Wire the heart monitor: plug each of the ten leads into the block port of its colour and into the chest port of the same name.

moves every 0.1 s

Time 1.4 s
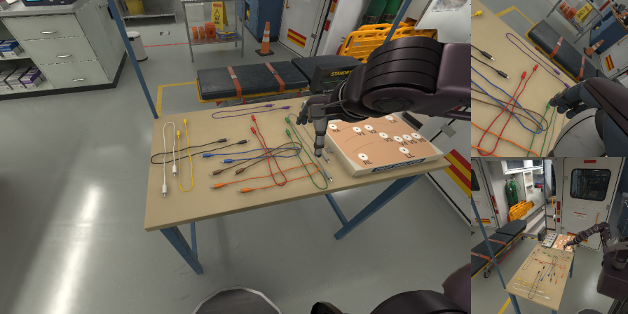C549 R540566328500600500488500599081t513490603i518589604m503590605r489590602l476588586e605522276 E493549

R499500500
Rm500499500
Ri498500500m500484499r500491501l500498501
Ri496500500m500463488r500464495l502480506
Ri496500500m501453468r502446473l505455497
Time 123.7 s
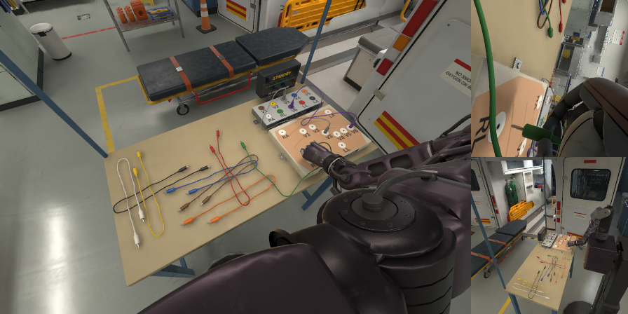C557 R569637352528556578407497536003t514526591i516545593m506538553r491536547l482535543e602551296 E472557

hold
R499500501
hold
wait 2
R501499497501500501500
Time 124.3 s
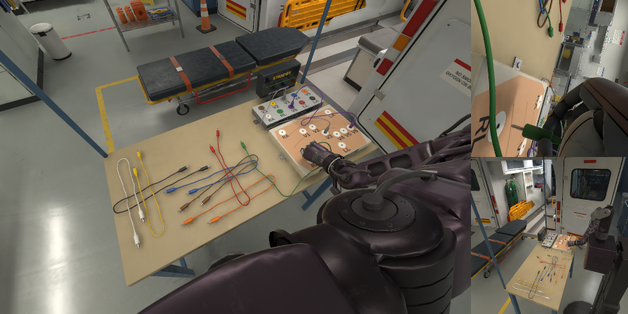C557 R569637352528556578407497536003t514526591i516545593m506538553r491536547l482535543e602551296 E472557

R503500495
R503502495501500501500
R502503497
R500505498
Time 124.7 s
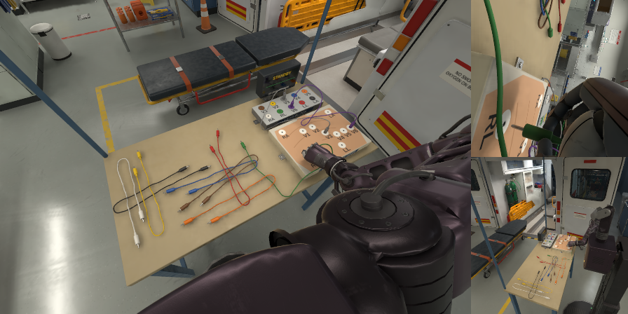C557 R570638351528555579407495536003t514526591i516545593m506538553r491536547l482535543e602551296 E472557

R499506499
R498507500
R499506500
hold
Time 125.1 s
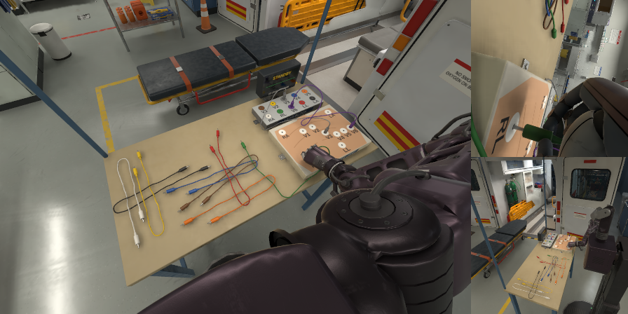C557 R570640351528555579407495536003t513526591i516545593m506538553r491536547l482535543e601553297 E472557

hold
R499501500t502507496
R499501500t502509495i502487491
Rt502510495i502485490
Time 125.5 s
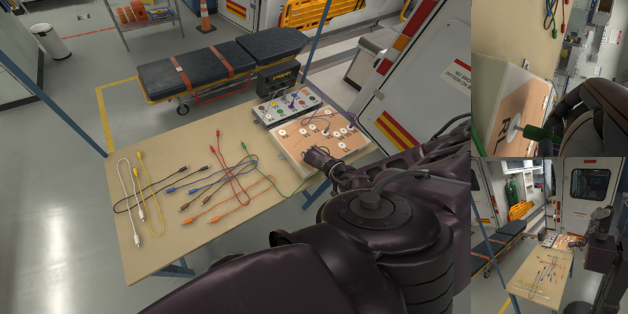C557 R571641351528555579407495536003t513526591i516545593m506538553r491536547l482535543e601553298 E472557

Rt503512494i503484489
R499501500t504518489i505480483
R499502500t504520488i505479481
R499505500
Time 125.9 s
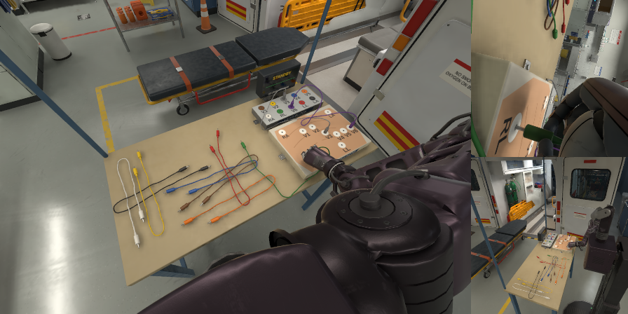C557 R571641351528555579407495536003t513526591i516545593m506538553r491536547l482535543e600553298 E472557

R499508500
R499510500500500501500
R499510500
R499510499
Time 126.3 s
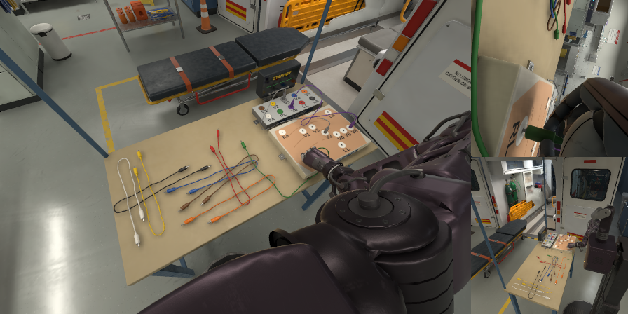C557 R571643351527555579407494536003t511526591i516545593m506538553r491536547l482535543e600555300 E472557

R500509500
hold
hold
R499501500492500502500t505515492i504482487
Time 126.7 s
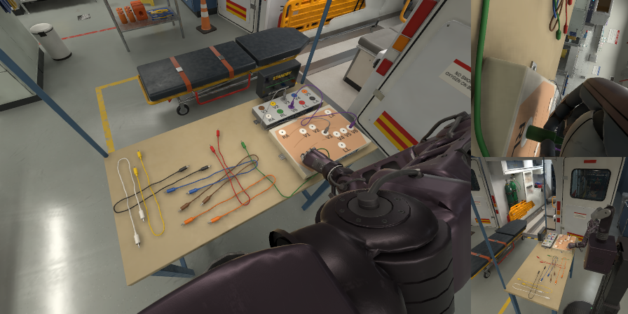C557 R571644351527555579407494536003t511526591i516545593m506538553r491536547l482535543e599556300 E472557

R498498501485500505500t502505498i501493497
R498497501481500507500t500499500i500501500
R498496500482500507500t500497500i500503500
R497486495488500505500t499495500i499505499
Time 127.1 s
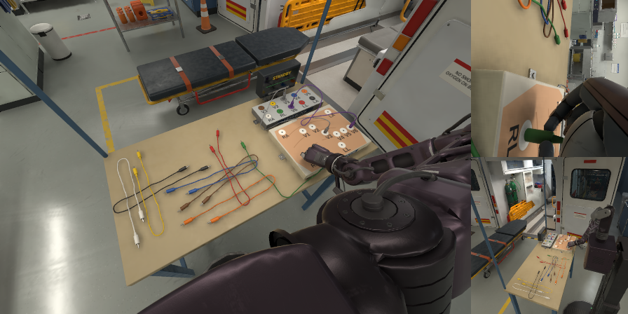C557 R570643350521574564407494538006t512524591i515547593m506538553r491536547l482535543e602550296 E472557

R494472490493501502500t499485499i498519498m500499504r500499504l500499501
R492454493492503502500t501488499i498516498m500500505r500499503l500498505
R490444500486506504500t502496500i499510499m500500505r500498506l500499503
R487447508482509508500t503502500m500500505r500500503
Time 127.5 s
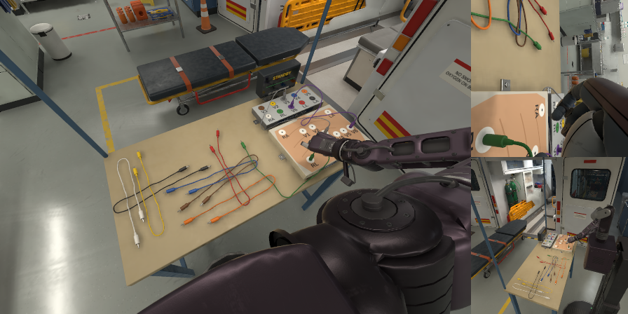C557 R568626348522583551410497544024t512514591i513563592m506537558r492534552l482533546e606539286 E472557

R484458513480511512500t502503500i500499500m500499504r500501503l500500501
R482466517480514513500t501502500m500499504r500500502
R477473519480519517500t500501500r500499503
R471482517479525522500r500499502l500500501
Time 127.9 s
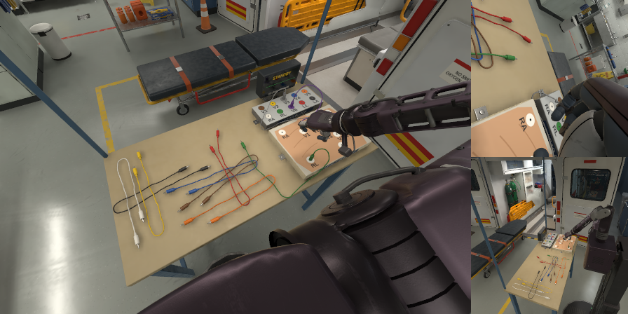C557 R561615352512597523422495562021t514516591i514562592m506536562r492534555l482533547e601524292 E472557

R468491515479531526500l500500501
R467497513480534527500l500500501
R467504511483535526500l501500501
R465509510486536526500l501499502
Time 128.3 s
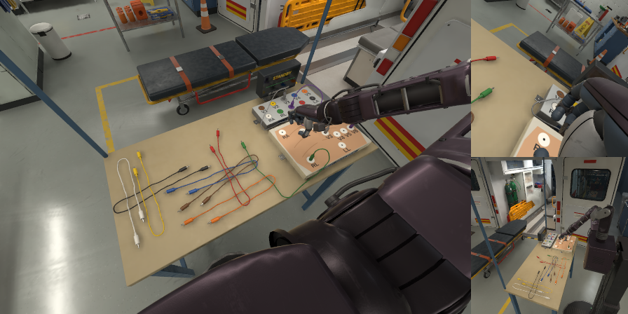C557 R547614357481598498460494591021t514516591i514562592m506536563r492534556l482533549e596524300 E472557

R462516510490539524500l500500501
R459521509493540522500l500500501
R456529509497542519500
R453534509501544516500
